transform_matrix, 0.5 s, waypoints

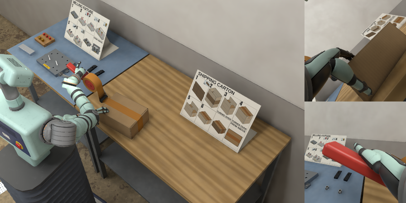R 527 221 194, 38 66 -64, 93 -25 28, 0, tips 54 81 66, 18 31 65, 4 33 60. L 401 -59 74, 63 -31 -72, -65 31 -70, 81, tips 13 11 103, 18 -91 103, 4 -92 104. Base. Camera -476 -1155 1643, 53 43 -73, 59 -81 -5
right matrix: -0.026 0.926 0.377 0.527 0.704 -0.251 0.665 0.221 0.710 0.282 -0.645 0.194; gripper: 0.000; thumb: 0.054 0.081 0.066; index: 0.018 0.031 0.065; middle: 0.004 0.033 0.060
left matrix: -0.433 -0.649 0.626 0.401 -0.901 0.307 -0.306 -0.059 0.006 -0.696 -0.718 0.074; gripper: 0.081; thumb: 0.013 0.011 0.103; index: 0.018 -0.091 0.103; middle: 0.004 -0.092 0.104
base: 0.000 0.000 0.000

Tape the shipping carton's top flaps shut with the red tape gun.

right matrix: -0.025 0.926 0.377 0.528 0.713 -0.248 0.656 0.197 0.701 0.285 -0.653 0.188; thumb: 0.054 0.080 0.067; index: 0.018 0.032 0.058; middle: 0.004 0.036 0.053
left matrix: -0.429 -0.667 0.609 0.402 -0.903 0.314 -0.293 -0.059 0.004 -0.676 -0.737 0.066; gripper: 0.075; thumb: 0.012 0.010 0.103; index: 0.017 -0.074 0.107; middle: 0.003 -0.081 0.107
